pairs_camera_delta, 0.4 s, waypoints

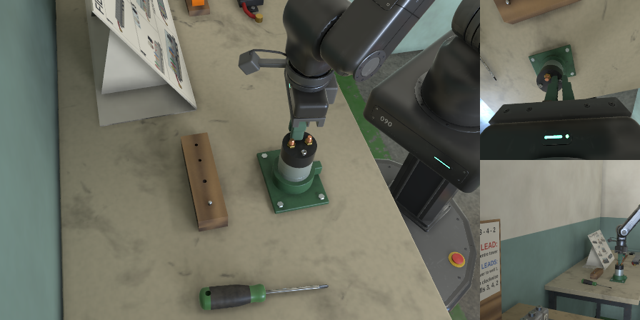R 93 -51 790, -4 57 82, -6 -82 57, 8. Camera 731, 4 -58 -82

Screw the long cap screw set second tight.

position x=+0 y=+0 z=-1 rotation rx=-2.1 ry=+31.6 rz=+44.6 grip=-8
